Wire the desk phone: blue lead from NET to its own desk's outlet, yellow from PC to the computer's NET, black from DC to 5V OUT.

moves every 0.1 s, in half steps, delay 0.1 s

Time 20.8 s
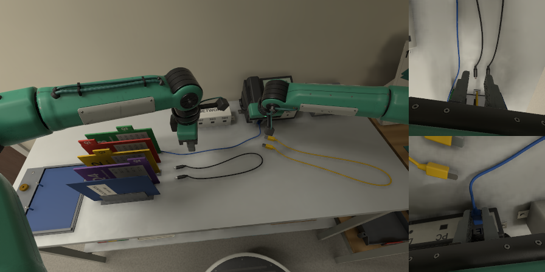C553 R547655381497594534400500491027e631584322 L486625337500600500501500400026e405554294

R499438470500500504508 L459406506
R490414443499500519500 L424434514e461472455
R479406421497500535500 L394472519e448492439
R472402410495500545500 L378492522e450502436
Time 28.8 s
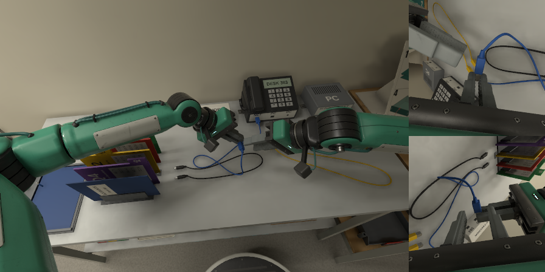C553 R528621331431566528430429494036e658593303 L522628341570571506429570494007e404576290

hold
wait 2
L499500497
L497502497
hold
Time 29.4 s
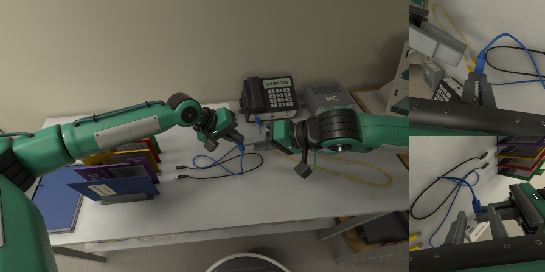C553 R528621331431566528430429494036e658593303 L523628340570571506429571494007e404576290

hold
hold
R487512499
R476524501503500499500
R473528504 L501498498
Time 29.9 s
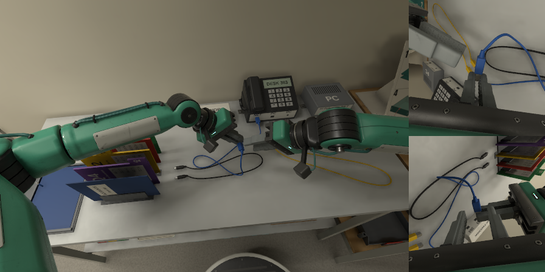C553 R528622331431566528430429494036e657594304 L522628340570571506429571494007e404577290

R476522506
R483514504
R490508503
R496502500
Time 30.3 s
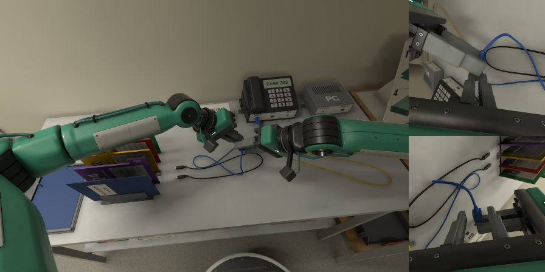C553 R522628333431566529429429493036e652598305 L522628340570571506429571494007e404577290

hold
hold
R501498498500500500464
hold
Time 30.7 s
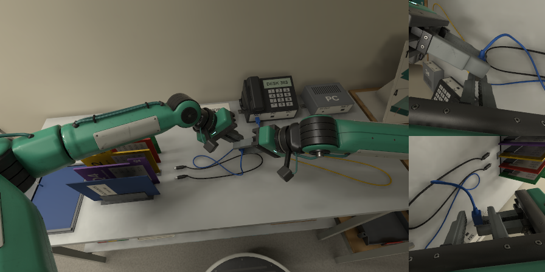C553 R521628333431566529429429493036e651598305 L522628340570571506429571494007e404576290

hold
hold
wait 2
L501498498500500500519
hold
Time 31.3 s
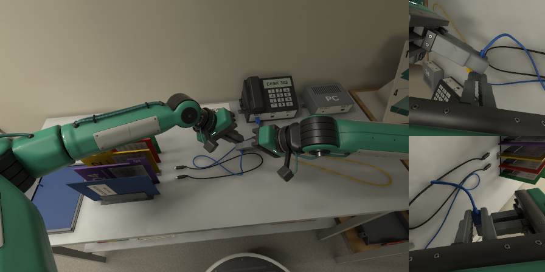C553 R521628333431566529429429493014e651598305 L522628340570571506430571494007e404577290

hold
hold
L489488496
L470468495
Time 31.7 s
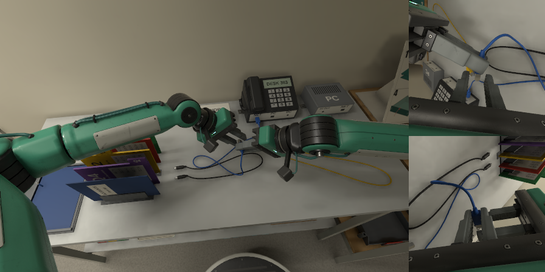C553 R521628333431566529429429493014e651598305 L522628340570571506430571494026e404577290

L456454487499492504500e469464475
L451452477495480513500
L455458466491468522500
L464470459489458530500
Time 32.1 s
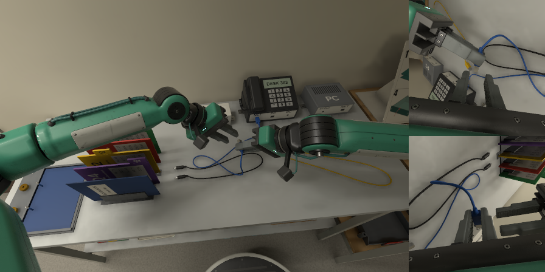C553 R521628333431566529429429493014e651598305 L515621339569572508428569490026e398569285

L472478457487454534500
L472480455487452534500
R494508510501500492500 L471480453485450533500
R480526529503500475500 L470480450480452529500
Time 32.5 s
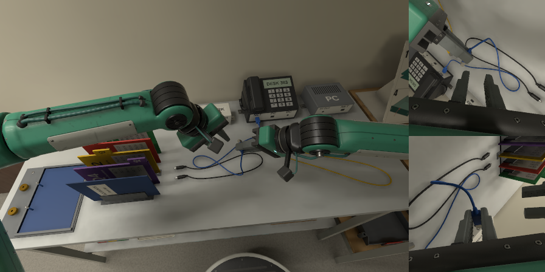C553 R521628333431566529429429493014e651598305 L507615329543588521423547458026e396558285

R465544553503500458500 L471480448475452527500e524458526
R454556570504500444500 L470480445472450523500e526456523
R448562579505500436500e348458579 L472478444472452523500e523464524
R450564581507500432500e333454562 L474478445472454522500e521474517
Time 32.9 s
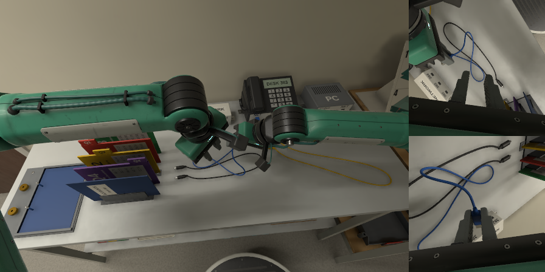C553 R515637344451582530413451492014e633595317 L500610318517597516437523426026e401549289

R455554579507500438500 L481478454478460517500
R465550568506500451500 L488488465482472513500
R477538560506500468500 L495490479488484508500
R489526551
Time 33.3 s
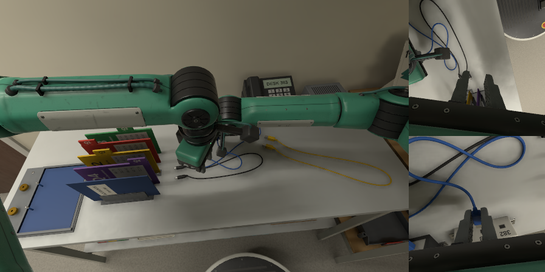C553 R506649359488594533401490491014e601587327 L496607310502600503458504409026e404545292

R499516536
R502508518
R502504507500500500500
hold
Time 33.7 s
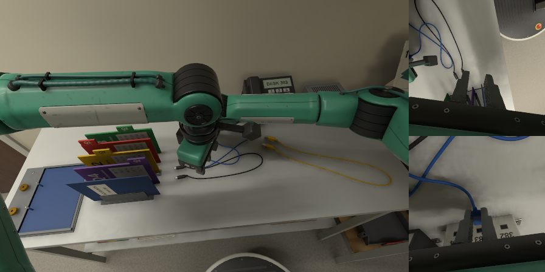C553 R503654369497594534400500491014e594587327 L496606308500600500462500408026e404544293

R501498498
hold
hold
hold
hold
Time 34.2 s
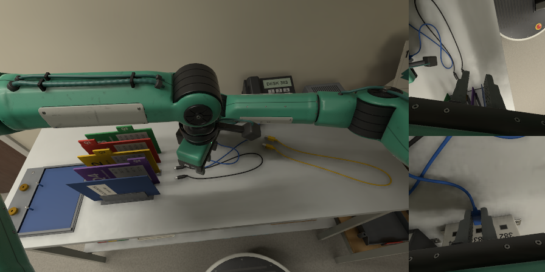C553 R503654369497594534400500491014e593587327 L496606308500600500462500408026e404544293

L503498497
R503498497
hold
R503498499
hold
R502498501
R503500510
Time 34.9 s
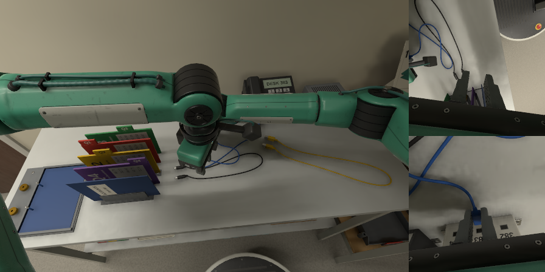C553 R503654369497594534400500491014e593587327 L496606308500600500462500408026e404544293

R505502521
R504502523
R501500520
R499498515
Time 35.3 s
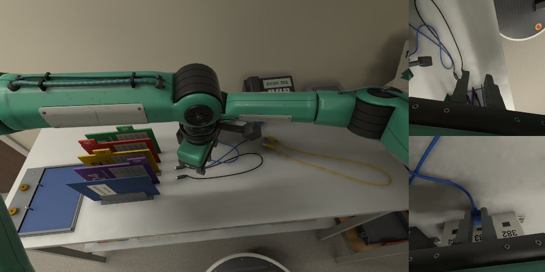C553 R504655373497594534400500491014e592587327 L496606308500600500462500408026e404544293

R499498513
hold
hold
hold
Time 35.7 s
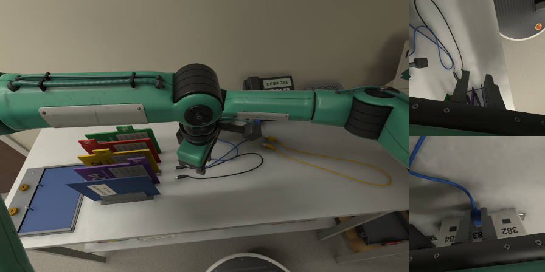C553 R503655375497594534400500491014e591586327 L496606308500600500462500408026e404544293

R502496511
R501496520504502501500
R500496522504502500500
R501496524
R502496522
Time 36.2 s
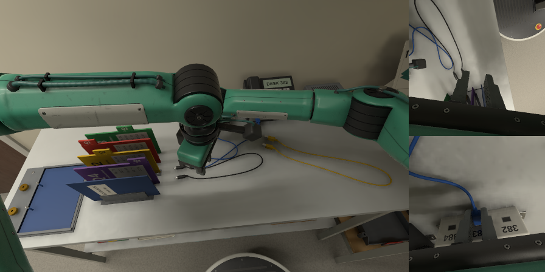C553 R503655377498594534400501491014e590586327 L496606308500600500462500408026e405544293

R502496518506500502500
hold
L502500501
R502496516
R503496508504500501500
